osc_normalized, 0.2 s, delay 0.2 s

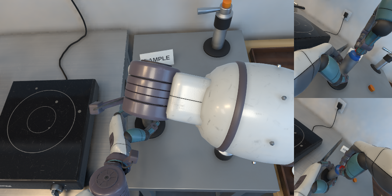R 804 343 165, 0 0 -100, 100 8 0, 7, tips 22 43 153, 30 73 154, 6 67 154. L 803 348 54, 57 -65 -50, -76 -65 -1, 37, tips 22 -28 153, 30 -85 155, 7 -86 155. Camera 488 292 703, 51 7 -86, -1 -100 -9

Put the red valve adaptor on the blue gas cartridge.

[0.001, 0.002, -0.004, 0.000, 0.000, 0.007, 0.84, 0.000, -0.013, 0.003, 0.001, 0.011, 0.003, 0.000, 0.008, -0.003, 0.000, 0.000, 0.000, 0.000, 0.000, 0.000, 0.63, 0.000, 0.000, 0.000, 0.000, 0.000, 0.000, 0.000, 0.000, 0.000]
